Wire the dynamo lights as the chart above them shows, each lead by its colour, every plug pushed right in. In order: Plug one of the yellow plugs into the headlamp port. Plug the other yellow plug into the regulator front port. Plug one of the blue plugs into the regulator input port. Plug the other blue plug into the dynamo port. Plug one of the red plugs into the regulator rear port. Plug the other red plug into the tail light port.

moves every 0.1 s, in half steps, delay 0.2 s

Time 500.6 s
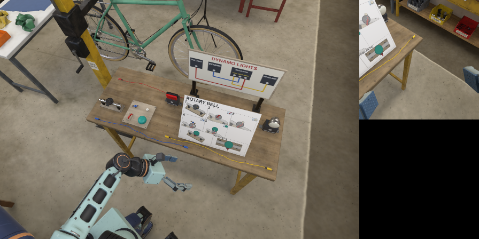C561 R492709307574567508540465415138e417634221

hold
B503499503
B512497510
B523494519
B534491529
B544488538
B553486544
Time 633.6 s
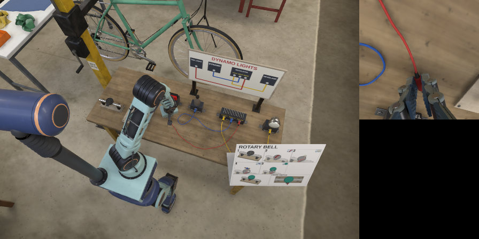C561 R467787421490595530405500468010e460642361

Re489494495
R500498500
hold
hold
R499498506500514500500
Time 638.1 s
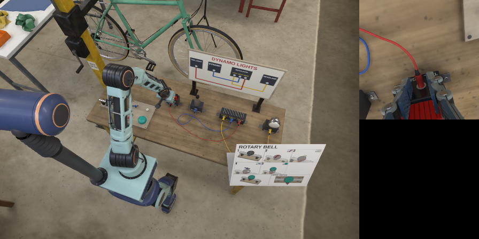C561 R470781440510596528406500534028e432643378

R542420452498516488500
R555414442498520486500
R561416440498520486500
R567418439498520486500
R573424438496522484500
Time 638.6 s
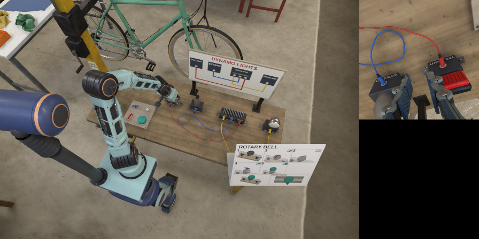C561 R481759427523594525412509546027e422634360

R579428437496522484500
R583434439496522484500e495490460
R587440438496522484500e493494475
R591440438498522484500e492496485
R591444440498520484500e490500497
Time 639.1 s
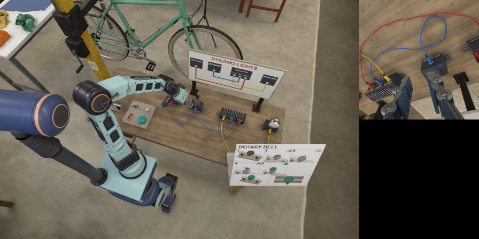C561 R503740410539590517425521562027e422630346

R593444438496520484500e491502507
R591444440496520484500e494504513
R589446440498520484500e498504516
R593446438498522482500e505504522
R593448440498520482500e514504528
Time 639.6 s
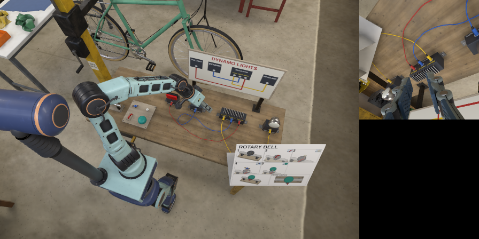C561 R527725393553584507441531574027e422630346

R596454443498520484500e519508538
R601460443498522484500
R602470445498520484500
R608478446498520484500
R608484450498520484500
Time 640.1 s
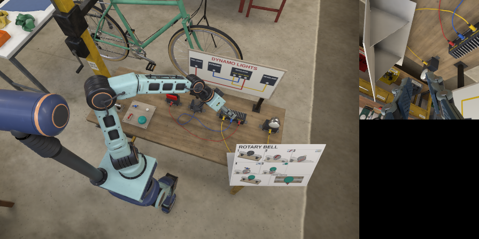C561 R554713377564576494461539583027e429633356

R609492454498520484500
R611498455498520482500
R611500455498518484500
R611502457500518484500
R605506456500518484500
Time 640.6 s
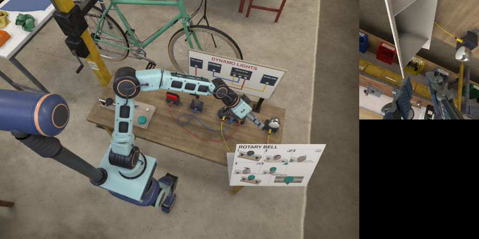C561 R584711363571567480483545588027e449643372

R594514460498518484500
R564532462498512488500
R534548465
R515544472
R504536483
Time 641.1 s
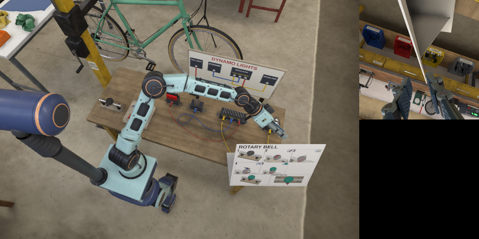C561 R605718351574560469499546589028e468656378

R499522494
hold
hold
hold
R498518498496500501500
R498538496494502501500
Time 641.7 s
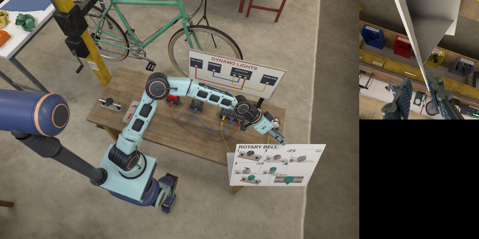C561 R606723349575559470499546589027e469657378

R501546490
R502542484498500500500
R499538478
R498532484
R499518492
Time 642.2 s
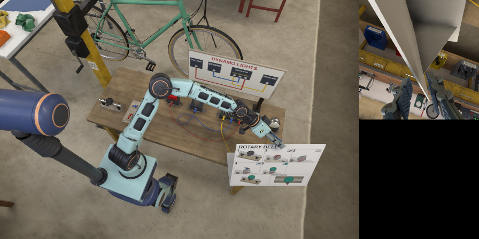C561 R606733346574559467500549587027e472662381

hold
hold
R500500500500500500472
hold
hold
